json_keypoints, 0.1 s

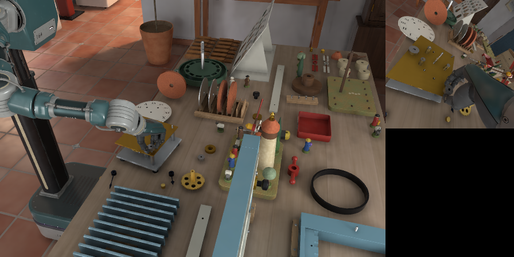R 615 -271 903, 1 0 -100, 37 93 0, 18, tips 15 31 124, 24 64 126, 6 64 125, -10 42 56, -22 42 51. Base. Camera 968 -1025 1622, -21 76 -62, 97 25 -2
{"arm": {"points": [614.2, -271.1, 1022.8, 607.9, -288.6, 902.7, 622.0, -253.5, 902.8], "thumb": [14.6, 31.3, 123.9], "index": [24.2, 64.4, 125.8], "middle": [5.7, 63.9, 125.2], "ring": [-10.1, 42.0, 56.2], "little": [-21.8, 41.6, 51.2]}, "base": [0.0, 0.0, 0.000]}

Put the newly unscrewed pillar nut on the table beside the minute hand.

{"arm": {"points": [614.6, -271.6, 1025.9, 611.0, -282.4, 905.9, 619.7, -260.7, 906.0], "thumb": [15.6, 41.6, 120.9], "index": [23.2, 57.5, 123.1], "middle": [6.4, 59.6, 122.7], "ring": [-10.5, 41.5, 56.7], "little": [-21.5, 41.6, 51.2]}, "base": [0.1, 0.0, 0.000]}
